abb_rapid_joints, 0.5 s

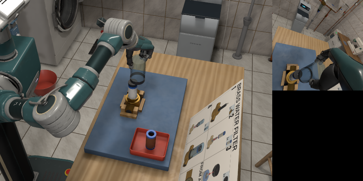R joints 116 26 -85 93 -76 68 -163, 508 83 277, 1 0 -100, 57 82 1, 50, tips 15 14 124, 24 78 125, 7 79 125, -10 43 56, -22 42 51. Torso joints 605. Camera 628 -849 1061, -9 70 -70, 99 15 1
MoveAbsJ [116.3,26.0,-85.3,93.3,-75.5,68.3,-163.1], vmax, fine, tool0;
g_MoveTo 49.6;
Set_thumb [14.8,13.9,124.3];
Set_index [23.9,77.6,125.3];
Set_middle [6.6,79.4,125.3];
Set_ring [-10.1,43.0,55.7];
Set_little [-21.9,42.0,51.1];
Set_torso [604.9];

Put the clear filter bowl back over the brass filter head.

MoveAbsJ [115.7,26.1,-85.5,96.5,-74.4,66.3,-164.6], vmax, fine, tool0;
g_MoveTo 34.3;
Set_thumb [15.8,32.9,121.3];
Set_index [22.9,70.4,124.3];
Set_middle [6.5,69.3,123.2];
Set_ring [-10.3,43.3,55.3];
Set_little [-21.5,42.0,51.2];
Set_torso [604.1];
